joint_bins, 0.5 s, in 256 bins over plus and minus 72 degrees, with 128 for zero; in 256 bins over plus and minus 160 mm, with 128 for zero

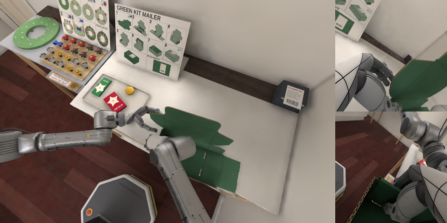R joints 28 43 -54 103 75 -57 -48, 496 -145 27, -1 -1 -100, -6 100 0, 4, tips 17 41 132, 25 60 135, 7 62 134, -11 64 130. L joints 21 16 -55 80 18 -3 95, 593 -108 101, -3 -97 -23, -100 1 9, 45, tips 13 -20 135, 25 -81 135, 7 -81 135, -11 -82 131. Torso joints 925. Base. Camera 427 -275 728, 34 23 -91, 47 -88 -4

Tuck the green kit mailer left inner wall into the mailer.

124 128 136 121 150 133 106 0 126 127 128 128 128 128 128 127 128 128 126 128 128 128 128 128 128 128 128 112 128 128 128 128 128 128 128 128 128 128 128 128 128 128 128 128
